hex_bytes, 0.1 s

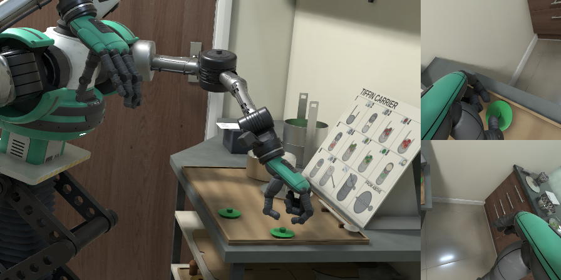R -163 223 1224, -1 100 1, 89 1 -46, 96, tips 15 -12 123, 21 106 124, 4 106 125, -13 107 122, -28 104 102. L 198 498 1393, -7 99 -10, -91 -3 40, 13, tips 17 -27 106, 17 -67 107, 7 -44 74, -10 -40 66, -22 -40 59. Base. Camera 535, 2 23 97, 100 -8 0

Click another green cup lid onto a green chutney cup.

8008008008008008000008008008008008008008008008008008008008008008007F77FD846800800800DDA800800800800800800800800800800800800800800800800800800
